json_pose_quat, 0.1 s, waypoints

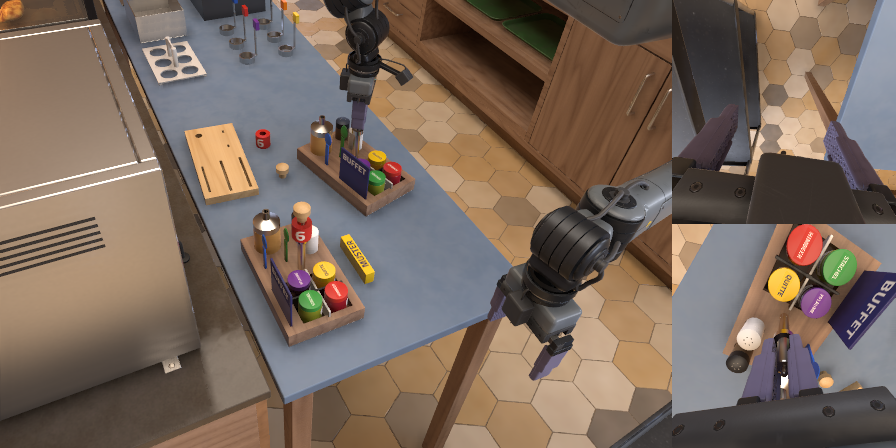R 230 -319 146, 0 0 -100, 55 84 0, 14. L 254 298 179, 0 0 -100, 0 -100 0, 94. Base. Camera 698 591 851, -30 -64 -71, -92 38 5
{"right": {"position": [0.230, -0.319, 0.146], "rotation": [0.000, 0.287, 0.958, -0.001], "gripper": 0.014}, "left": {"position": [0.254, 0.298, 0.179], "rotation": [0.000, 1.000, 0.000, 0.000], "gripper": 0.094}, "base": [0.000, 0.000, 0.000]}

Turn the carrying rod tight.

{"right": {"position": [0.231, -0.319, 0.147], "rotation": [0.000, 0.285, 0.959, -0.001], "gripper": 0.021}, "left": {"position": [0.255, 0.298, 0.179]}}
